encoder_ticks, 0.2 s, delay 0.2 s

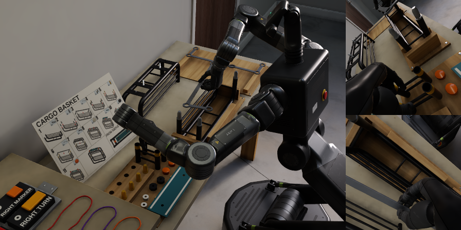R joints 118 5 -88 112 -96 93 103, 432 59 200, 86 6 -50, -50 -5 -86, 0, tips 15 44 123, 23 58 126, 6 57 125, -10 43 56, -21 39 53. L joints 59 77 -36 85 116 -92 -76, 442 437 114, 0 0 -100, -11 99 0, 16, tips 15 -25 125, 15 -68 126, 6 -44 74, -10 -40 66, -21 -39 60. Torso joints 151. Base. Camera -332 1403 1180, 45 -66 -60, -83 -56 0
3389,2102,1049,3327,951,3106,3217,0,15,44,123,23,58,126,6,57,125,-10,43,56,-21,39,53,2715,2919,1639,3021,3369,997,1182,16,15,-25,125,15,-68,126,6,-44,74,-10,-40,66,-21,-39,60,151,0,0,2048

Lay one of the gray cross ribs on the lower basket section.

3392,2049,1009,3295,931,3137,3300,0,17,58,117,21,46,122,6,47,121,-10,43,55,-20,40,54,2715,2919,1639,3021,3369,997,1183,16,15,-26,125,15,-68,126,6,-44,75,-10,-40,66,-21,-39,60,151,0,0,2048
